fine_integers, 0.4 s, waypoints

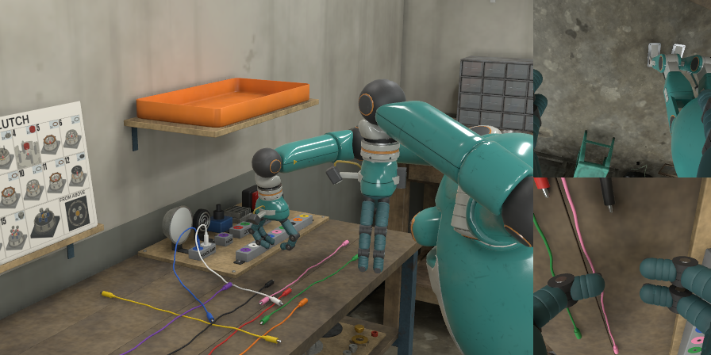R 537 -209 82, -6 -18 -98, 94 -34 0, 26, tips 0 -22 129, 12 21 130, -12 21 131. L 233 371 325, 0 0 -100, 0 -100 0, 126, tips 0 75 145, 12 -74 147, -12 -74 147. Base. Camera 121 1523 752, 24 -93 -26, -97 -25 0
53699,-20893,8229,24724,17443,-2352,2613,0,-2206,12950,1152,2116,13033,-1151,2119,13052,23267,37082,32501,-31410,17,-13,12610,0,7514,14545,1152,-7402,14656,-1151,-7403,14656,0,0,0

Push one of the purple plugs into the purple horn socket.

53219,-20009,7130,24331,17800,-2356,2616,0,-2199,12952,1152,2100,13033,-1151,2182,13048,23260,37030,32517,-31417,13,-14,12610,0,7514,14544,1152,-7402,14656,-1151,-7403,14656,-11,-2,-2
